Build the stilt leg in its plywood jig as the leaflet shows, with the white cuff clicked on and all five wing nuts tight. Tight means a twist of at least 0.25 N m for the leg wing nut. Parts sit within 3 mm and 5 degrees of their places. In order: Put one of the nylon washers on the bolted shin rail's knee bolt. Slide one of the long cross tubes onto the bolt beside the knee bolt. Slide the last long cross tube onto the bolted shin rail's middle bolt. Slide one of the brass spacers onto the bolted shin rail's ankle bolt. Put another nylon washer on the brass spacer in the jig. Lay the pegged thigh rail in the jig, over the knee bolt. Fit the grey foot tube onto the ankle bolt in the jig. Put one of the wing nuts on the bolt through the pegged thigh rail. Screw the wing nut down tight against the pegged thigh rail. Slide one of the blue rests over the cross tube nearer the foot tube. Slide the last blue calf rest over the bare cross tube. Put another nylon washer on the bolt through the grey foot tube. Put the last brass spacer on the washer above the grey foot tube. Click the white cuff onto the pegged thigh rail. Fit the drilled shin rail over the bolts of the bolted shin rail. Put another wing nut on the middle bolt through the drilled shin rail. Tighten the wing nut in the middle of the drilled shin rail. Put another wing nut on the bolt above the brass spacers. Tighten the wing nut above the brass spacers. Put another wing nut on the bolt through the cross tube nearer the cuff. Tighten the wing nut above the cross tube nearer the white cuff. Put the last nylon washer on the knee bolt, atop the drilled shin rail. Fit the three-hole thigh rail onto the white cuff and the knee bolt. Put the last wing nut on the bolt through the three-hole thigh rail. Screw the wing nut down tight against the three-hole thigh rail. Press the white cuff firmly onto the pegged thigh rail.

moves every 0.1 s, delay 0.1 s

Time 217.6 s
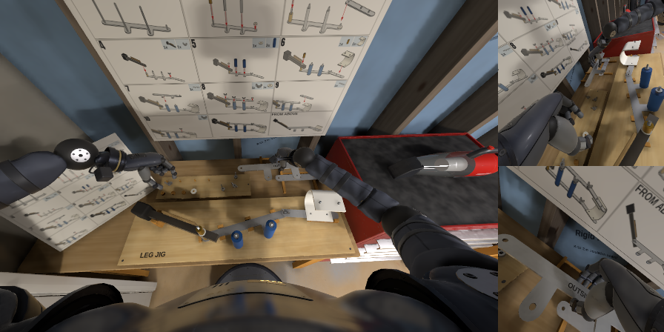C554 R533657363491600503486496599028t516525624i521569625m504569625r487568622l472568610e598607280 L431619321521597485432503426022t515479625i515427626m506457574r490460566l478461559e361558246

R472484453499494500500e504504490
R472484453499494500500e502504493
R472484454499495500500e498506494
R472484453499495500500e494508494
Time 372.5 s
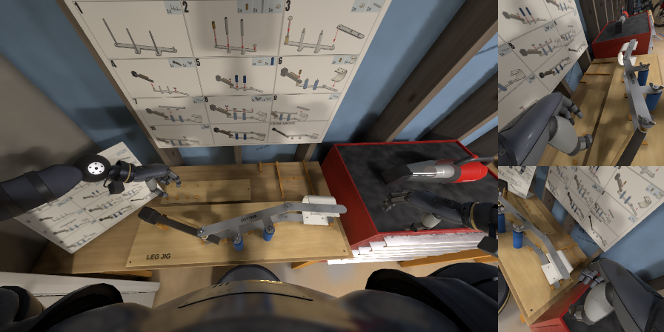C554 R609622291491600499453497588048t514515624i521578625m504578625r487579622l472581609e610599199 L430632320521596485431504428021t515478624i515428625m506457574r490460566l479461560e362560248

R500500500500500500500
R500500500
hold
hold
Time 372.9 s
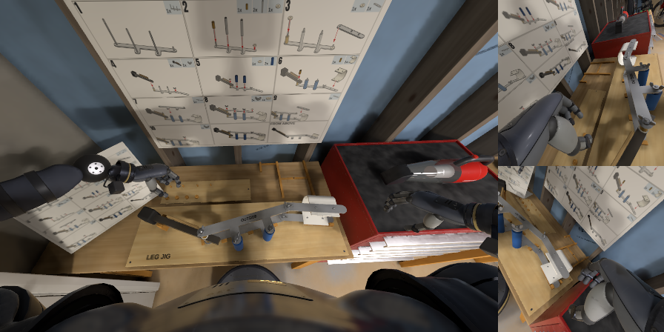C554 R609622290491600499454497589048t514515624i521578625m504578625r487579622l472581609e609599199 L430632320521596484431504428021t515478624i515428625m506457574r490460566l479461560e362560248

hold
hold
hold
hold
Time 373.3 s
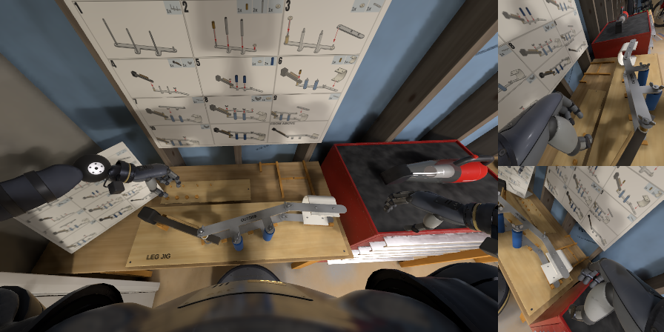C554 R609622290491600499454497589048t514515624i521578625m504578625r487579622l472581609e609599199 L430632320521596485431504428021t515478624i515428625m506457574r490460566l479461560e362560248

hold
hold
hold
hold
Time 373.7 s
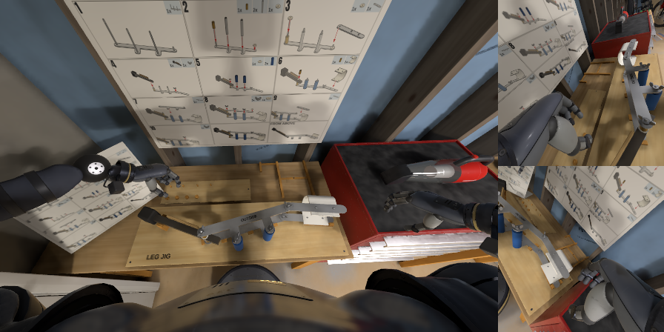C554 R609622290491600499454497589048t514515624i521578625m504578625r487579622l472581609e610599199 L430632320521596485431504428021t515478624i515428625m506457574r490460566l479461560e362560248

done
